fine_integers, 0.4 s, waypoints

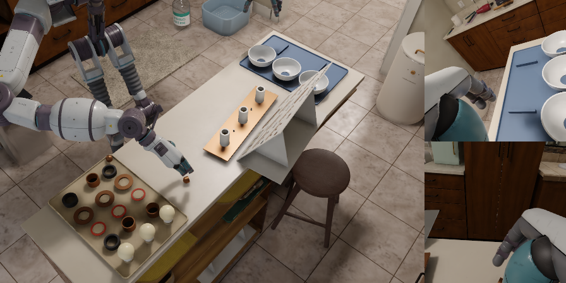R 812 -112 76, 7 45 -89, 100 -6 5, 19, tips 21 31 153, 23 86 154, 9 54 93. L 382 612 194, 1 0 -100, -70 -71 0, 119, tips 22 14 152, 34 -130 153, 9 -130 155. Camera 1557 -551 1267, -50 38 -78, 60 80 0
81236,-11196,7606,-20311,-19357,-5337,1861,2126,3083,15307,2285,8558,15422,882,5410,9312,38184,61219,19407,29035,-11950,114,11900,2187,1351,15159,3390,-13011,15344,871,-12977,15479

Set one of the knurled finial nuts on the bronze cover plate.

82346,-17994,5532,-19632,-15701,-8124,1870,2135,3057,15310,2278,8574,15420,880,5408,9320,38173,61221,19407,29040,-11949,93,11900,2181,1359,15155,3312,-12960,15334,867,-12994,15477
